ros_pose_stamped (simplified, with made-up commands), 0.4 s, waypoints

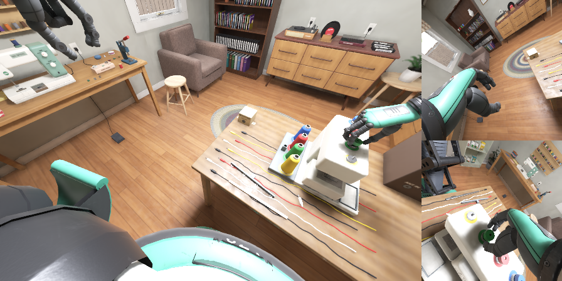R 550 -336 266, 1 0 -100, -16 99 0, 34, tips 15 22 124, 24 71 125, 6 71 125, -10 40 66, -21 39 59. L 319 398 548, 14 0 -99, -99 0 -14, 40, tips 15 -19 125, 24 -74 126, 6 -74 125, -10 -40 66, -21 -40 59. Base. Head 20 48. Camera 94 27 643, 59 23 -77, 34 -94 -2
right_pose: {position: {x: 0.5500, y: -0.3362, z: 0.2659}, orientation: {x: -0.080, y: 0.997, z: 0.001, w: 0.005}}
right_gripper: {position: 0.0339}
right_thumb: {thumb_x: 0.0154, thumb_y: 0.0221, thumb_z: 0.1242}
right_index: {index_x: 0.0242, index_y: 0.0707, index_z: 0.1251}
right_middle: {middle_x: 0.0061, middle_y: 0.0715, middle_z: 0.1249}
right_ring: {ring_x: -0.0098, ring_y: 0.0405, ring_z: 0.0659}
right_little: {little_x: -0.0213, little_y: 0.0389, little_z: 0.0593}
left_pose: {position: {x: 0.3186, y: 0.3979, z: 0.5480}, orientation: {x: -0.704, y: 0.707, z: -0.048, w: 0.048}}
left_gripper: {position: 0.0398}
left_thumb: {thumb_x: 0.0151, thumb_y: -0.0192, thumb_z: 0.1246}
left_index: {index_x: 0.0237, index_y: -0.0741, index_z: 0.1256}
left_middle: {middle_x: 0.0057, middle_y: -0.0739, middle_z: 0.1254}
left_ring: {ring_x: -0.0102, ring_y: -0.0401, ring_z: 0.0658}
left_little: {little_x: -0.0212, little_y: -0.0395, little_z: 0.0591}
base: {forward: 0.0000, left: 0.0000, turn_left: 0.000}
head: {pan: 0.349, tilt: 0.838}

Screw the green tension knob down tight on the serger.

right_pose: {position: {x: 0.5483, y: -0.3359, z: 0.2663}, orientation: {x: -0.172, y: 0.985, z: -0.001, w: 0.001}}
right_gripper: {position: 0.0238}
right_thumb: {thumb_x: 0.0145, thumb_y: 0.0238, thumb_z: 0.1243}
right_index: {index_x: 0.0242, index_y: 0.0636, index_z: 0.1251}
right_middle: {middle_x: 0.0061, middle_y: 0.0644, middle_z: 0.1249}
right_ring: {ring_x: -0.0098, ring_y: 0.0404, ring_z: 0.0654}
right_little: {little_x: -0.0206, little_y: 0.0391, little_z: 0.0589}
left_pose: {position: {x: 0.3182, y: 0.3983, z: 0.5477}, orientation: {x: -0.704, y: 0.707, z: -0.048, w: 0.048}}
left_gripper: {position: 0.0399}
left_thumb: {thumb_x: 0.0156, thumb_y: -0.0192, thumb_z: 0.1246}
left_index: {index_x: 0.0238, index_y: -0.0748, index_z: 0.1256}
left_middle: {middle_x: 0.0057, middle_y: -0.0740, middle_z: 0.1254}
left_ring: {ring_x: -0.0102, ring_y: -0.0400, ring_z: 0.0658}
left_little: {little_x: -0.0208, little_y: -0.0396, little_z: 0.0592}
base: {forward: 0.0000, left: 0.0001, turn_left: 0.000}
